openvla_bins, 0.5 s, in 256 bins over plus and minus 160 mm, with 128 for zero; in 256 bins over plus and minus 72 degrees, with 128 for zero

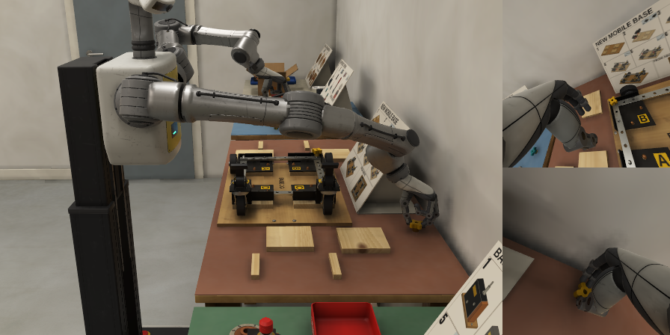R 478 152 1544, 2 94 33, 97 6 -25, 26, tips 15 27 134, 26 71 136, 7 67 136, -11 44 71. L 95 -238 2019, 7 94 33, -95 17 -27, 46, tips 13 -20 134, 25 -81 135, 7 -82 135, -11 -44 71. Base. Camera 1508, -2 -95 -33

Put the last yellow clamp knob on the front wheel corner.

128 123 125 128 128 128 16 129 139 125 128 121 126 127 126 126 128 128 124 128 127 128 128 128 128 114 128 128 128 128 128 128 128 128 128 128 128 128 128 128 128
